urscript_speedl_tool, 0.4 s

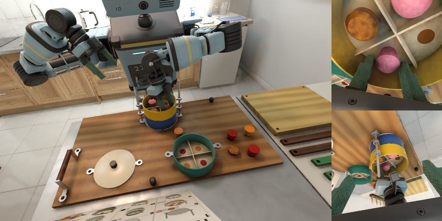R -254 271 588, 52 85 -7, 14 0 99, 110. L -23 440 523, 24 96 -17, 57 0 82, 41. Base. Camera 1410, -5 66 75, 100 7 0

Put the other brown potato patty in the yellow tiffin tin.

speedl(in_tool([0.000, 0.000, 0.000, 0.00, 0.00, 0.00]), a=5) # right
rq_move(0) # right
speedl(in_tool([-0.046, -0.001, -0.097, 0.00, 0.00, 0.02]), a=5) # left
rq_move(125) # left
set_base([0.000, 0.000, 0.000])
